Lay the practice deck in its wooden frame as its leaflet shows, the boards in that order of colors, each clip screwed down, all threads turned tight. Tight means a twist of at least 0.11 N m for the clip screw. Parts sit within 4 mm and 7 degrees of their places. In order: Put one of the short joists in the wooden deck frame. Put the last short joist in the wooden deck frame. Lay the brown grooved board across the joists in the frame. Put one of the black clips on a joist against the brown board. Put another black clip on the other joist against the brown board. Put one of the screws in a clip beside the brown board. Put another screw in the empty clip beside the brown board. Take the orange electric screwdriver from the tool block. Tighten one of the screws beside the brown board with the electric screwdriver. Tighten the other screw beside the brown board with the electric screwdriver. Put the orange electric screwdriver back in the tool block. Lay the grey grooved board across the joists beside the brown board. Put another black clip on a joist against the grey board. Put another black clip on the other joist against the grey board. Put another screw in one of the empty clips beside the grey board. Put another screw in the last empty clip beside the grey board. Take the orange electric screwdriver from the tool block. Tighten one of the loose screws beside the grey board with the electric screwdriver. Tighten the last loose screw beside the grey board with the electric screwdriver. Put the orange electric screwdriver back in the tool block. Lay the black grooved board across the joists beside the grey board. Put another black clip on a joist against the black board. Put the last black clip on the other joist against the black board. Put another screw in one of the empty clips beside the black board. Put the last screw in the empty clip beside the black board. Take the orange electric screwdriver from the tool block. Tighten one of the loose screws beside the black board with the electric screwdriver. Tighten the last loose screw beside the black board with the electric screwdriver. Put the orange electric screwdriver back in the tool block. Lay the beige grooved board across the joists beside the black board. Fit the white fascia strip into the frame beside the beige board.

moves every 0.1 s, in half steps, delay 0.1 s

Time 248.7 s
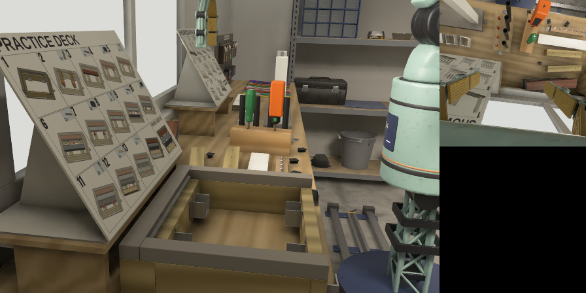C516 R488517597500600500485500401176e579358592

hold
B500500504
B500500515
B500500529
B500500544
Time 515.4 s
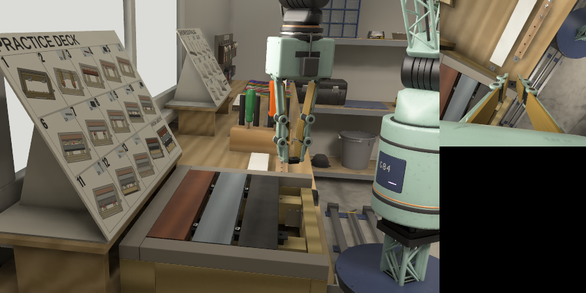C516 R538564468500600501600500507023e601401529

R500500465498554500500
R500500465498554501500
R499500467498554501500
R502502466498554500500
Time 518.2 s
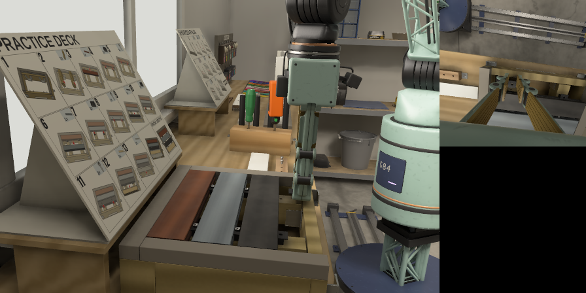C516 R537572437500600500485500401023e597417509

R483506504
R485504505
R485502503
R487502501
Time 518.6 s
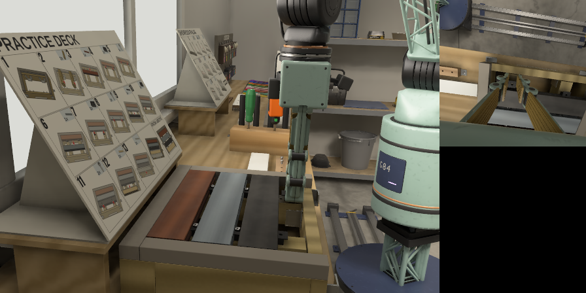C516 R533573438500600500485500401023e595418509

R489502502
R494500501500500502510
R498500500500500500509
R500500500
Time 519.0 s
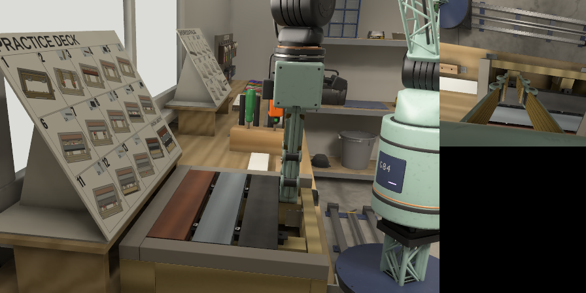C516 R532573438500600500485500401031e594419509

hold
hold
hold
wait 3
R500480500
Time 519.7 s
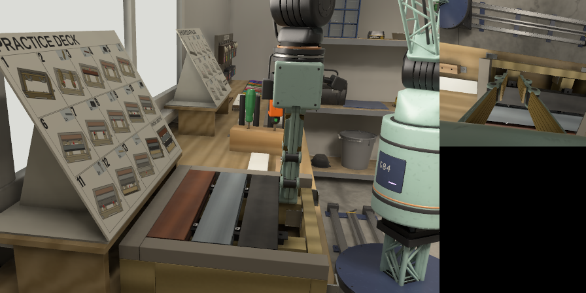C516 R532573438500600500485500401032e594419509

R501460504
R509454525
R516466547
R523480571
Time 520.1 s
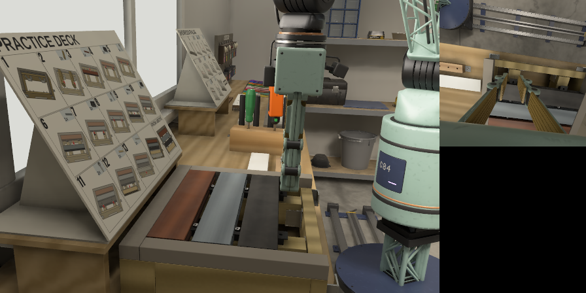C516 R533566441500600500485500401032e597412515

R529494589
R533504598
R532502600502500499485
R529500599
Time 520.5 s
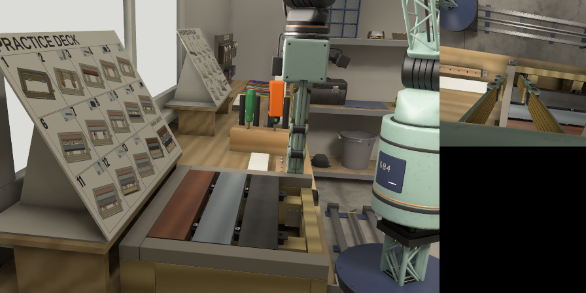C516 R540565463499600499485498401032e602401527

R527502598
R523502598
R516502600
R512500601
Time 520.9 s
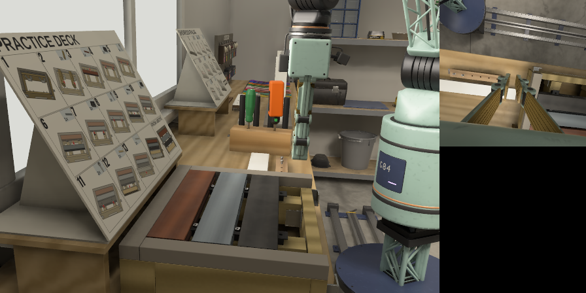C516 R545565485499600498485498401017e605394540

R507500602
R503500601
R501502603
R497510600
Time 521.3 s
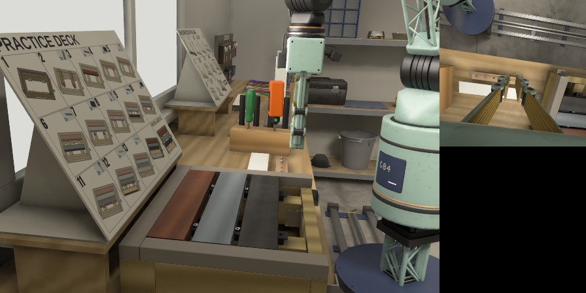C516 R547565507500600498485498401017e606389552

R497524592
R497542577
R497552559
R497548532
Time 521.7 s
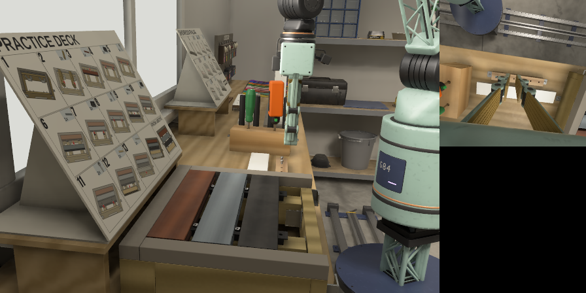C516 R546572523500600498485498401017e601389558

R497536512504502501500
R498522500
R498514500
R500506500
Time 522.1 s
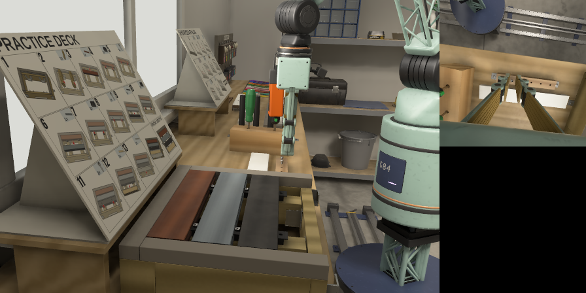C516 R546579525500600500484500401017e597392555

R500502500
hold
hold
R498508500
